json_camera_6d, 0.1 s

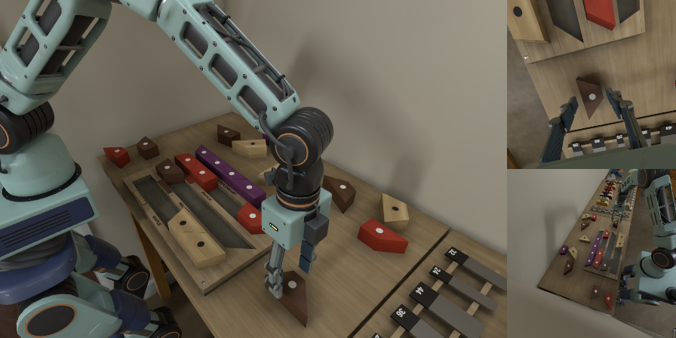R 69 192 538, 2 83 56, 77 -38 52, 66. Base. Camera 537, -3 -82 -57
{"arm": {"position": [0.069, 0.192, 0.538], "rotation": [-0.644, -0.416, 0.642, 0.765, -0.375, 0.523], "gripper": 0.066}, "base": [0.000, 0.000, 0.000]}

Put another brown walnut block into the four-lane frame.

{"arm": {"position": [0.070, 0.194, 0.541], "rotation": [-0.647, -0.412, 0.642, 0.762, -0.381, 0.523], "gripper": 0.066}, "base": [0.000, 0.000, 0.000]}
